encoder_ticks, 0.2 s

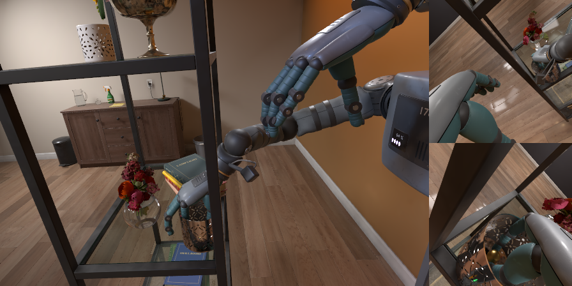R joints 68 15 -67 78 -140 67 -141, 575 21 27, 8 3 -100, 94 34 8, 41, tips 21 26 125, 21 57 126, 4 106 125, -13 107 122, -28 104 102. L joints 131 50 -80 115 -82 101 -114, 373 145 309, 0 0 -100, -100 0 0, 96, tips 15 12 123, 21 -106 124, 4 -106 125, -13 -107 122, -28 -104 102. Torso joints 762. Camera 492 463 410, 5 -93 -36, -100 -3 -8
2826,2219,1282,2940,458,2814,448,41,21,26,125,21,57,126,4,106,125,-13,107,122,-28,104,102,3543,2616,1143,3354,1120,3201,752,96,15,12,123,21,-106,124,4,-106,125,-13,-107,122,-28,-104,102,762

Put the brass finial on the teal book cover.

2840,2221,1287,2949,469,2830,447,26,21,32,124,21,50,123,4,106,125,-13,107,122,-28,104,102,3544,2616,1143,3354,1120,3201,752,96,15,12,123,21,-106,124,4,-106,125,-13,-107,122,-28,-104,102,762
